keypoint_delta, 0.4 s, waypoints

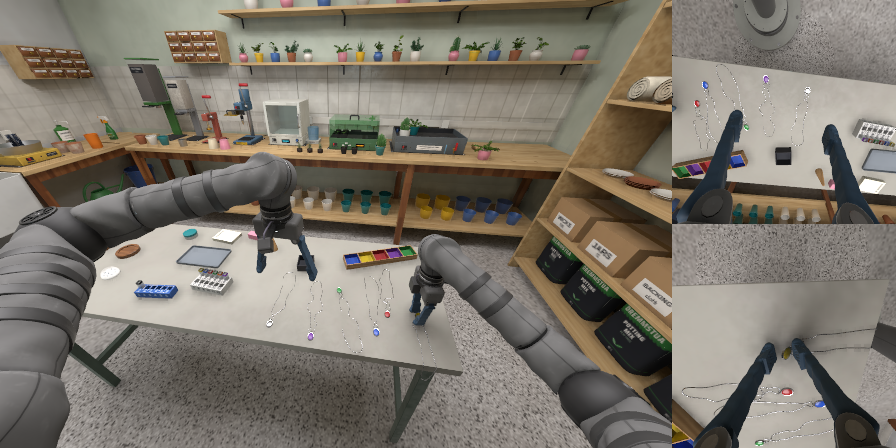R 248 611 411, 0 100 0, -1 0 -100, 26. L -125 415 406, 0 100 0, -98 0 19, 124. Camera 626, 0 56 83, 100 0 0

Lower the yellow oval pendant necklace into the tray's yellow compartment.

R500504499500501475501501525 L500500500
